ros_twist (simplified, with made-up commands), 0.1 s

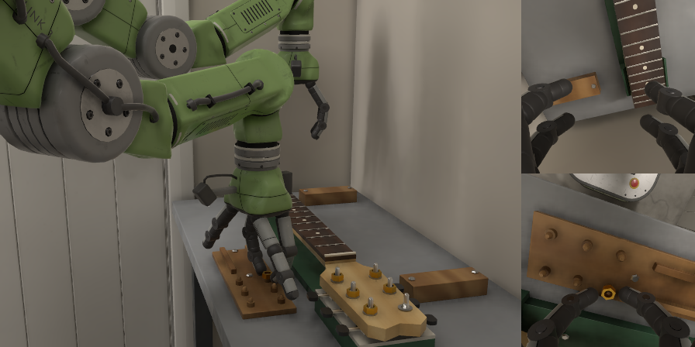R 332 62 885, 0 0 -100, -35 94 0, 126, tips 18 -104 128, 18 103 128, -18 18 147, -18 -18 146. L 482 413 1014, 0 0 -100, -97 26 0, 66, tips 19 41 146, 18 -41 146, -18 -41 146, -18 41 146. Base. Camera 159 -706 1222, 22 94 -24, 97 -23 0

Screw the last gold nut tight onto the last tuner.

right_twist: {linear: {x: 0.000, y: 0.000, z: 0.000}, angular: {x: 0.00, y: 0.00, z: 0.00}}
right_gripper: {position: 0.126}
right_thumb: {thumb_x: 0.000, thumb_y: 0.000, thumb_z: 0.000}
right_index: {index_x: 0.000, index_y: 0.000, index_z: 0.000}
right_middle: {middle_x: 0.000, middle_y: 0.000, middle_z: 0.000}
right_ring: {ring_x: 0.000, ring_y: 0.000, ring_z: 0.000}
left_twist: {linear: {x: 0.000, y: 0.000, z: 0.000}, angular: {x: 0.00, y: 0.00, z: 0.00}}
left_gripper: {position: 0.066}
left_thumb: {thumb_x: 0.000, thumb_y: 0.000, thumb_z: 0.000}
left_index: {index_x: 0.000, index_y: 0.000, index_z: 0.000}
left_middle: {middle_x: 0.000, middle_y: 0.000, middle_z: 0.000}
left_ring: {ring_x: 0.000, ring_y: 0.000, ring_z: 0.000}
cmd_vel: {linear: {x: 0.000, y: 0.000}, angular: {z: 0.00}}
